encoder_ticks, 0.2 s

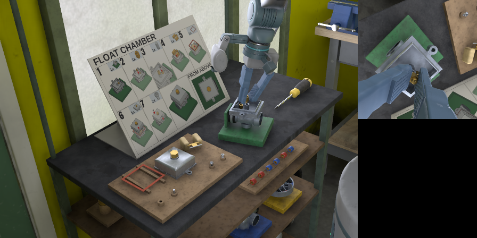R joints 33 36 108 20 33 -1, 513 -257 115, 17 12 -98, 74 64 20, 10. Torso joints 262. Base. Camera 19 759 745, 50 -69 -52, -83 -55 -7
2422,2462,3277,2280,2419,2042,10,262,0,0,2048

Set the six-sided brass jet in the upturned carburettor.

2422,2467,3277,2282,2414,2039,7,262,0,0,2048
